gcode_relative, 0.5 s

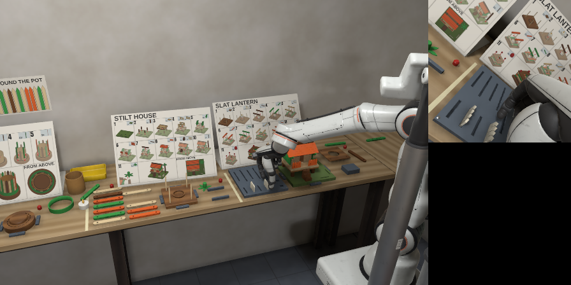R 525 228 49, 0 -9 -100, 100 0 0, 35, tips 21 27 177, 21 105 178, 9 62 105, -14 57 94, -30 55 84. Base. Camera -609 780 871, 85 -25 -46, -28 -96 -1

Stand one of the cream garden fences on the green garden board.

G91 G1 X-0.3 Y0.2 Z-11.7 A0.2 B-0.3 C0.0 S23.1
M100 (thumb) 0.2 8.6 0.0
M100 (index) 0.3 -9.7 0.1
